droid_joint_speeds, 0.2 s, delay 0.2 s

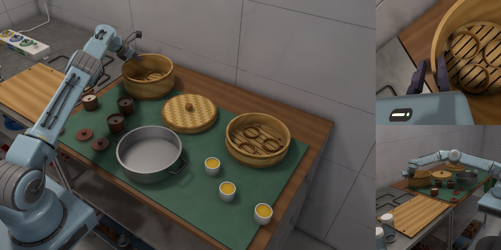R joints -15 70 37 43 -100 72 -118, 813 262 102, 62 -27 -73, -40 -92 0, 25. Torso joints 480. Camera -89 -676 865, 59 44 -68, 58 -81 -3

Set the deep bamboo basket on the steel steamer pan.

[0.00, 0.00, 0.00, 0.00, 0.00, 0.00, 0.00, 1.00, 0.000]
